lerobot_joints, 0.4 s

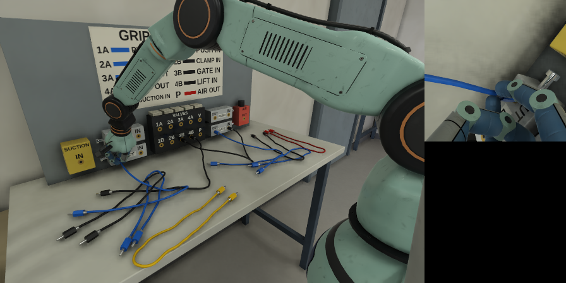R joints -18 55 67 -23 27 37, 698 204 55, 45 0 -89, 89 0 45, 17, tips 0 28 100, 10 3 147, -10 3 147. Torso joints 282. Base. Camera -57 398 413, 72 -59 -37, -63 -77 -1
{"j1.pos": -18.5, "j2.pos": 55.3, "j3.pos": 66.6, "j4.pos": -23.3, "j5.pos": 27.0, "j6.pos": 36.6, "grip.pos": 12, "thumb_x.pos": 0.0, "thumb_y.pos": 28.2, "thumb_z.pos": 100.5, "index_x.pos": 10.1, "index_y.pos": 3.0, "index_z.pos": 146.7, "middle_x.pos": -9.7, "middle_y.pos": 2.7, "middle_z.pos": 147.1, "t1.pos": 281.6, "forward.pos": 0.0, "left.pos": 0.0, "turn_left.pos": 0.0}

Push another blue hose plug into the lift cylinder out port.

{"j1.pos": -18.7, "j2.pos": 54.5, "j3.pos": 68.9, "j4.pos": -24.8, "j5.pos": 25.6, "j6.pos": 38.4, "grip.pos": 3, "thumb_x.pos": 0.0, "thumb_y.pos": 27.1, "thumb_z.pos": 99.6, "index_x.pos": -5.4, "index_y.pos": 2.3, "index_z.pos": 140.1, "middle_x.pos": 5.4, "middle_y.pos": 5.1, "middle_z.pos": 140.0, "t1.pos": 281.5, "forward.pos": 0.0, "left.pos": 0.0, "turn_left.pos": 0.0}
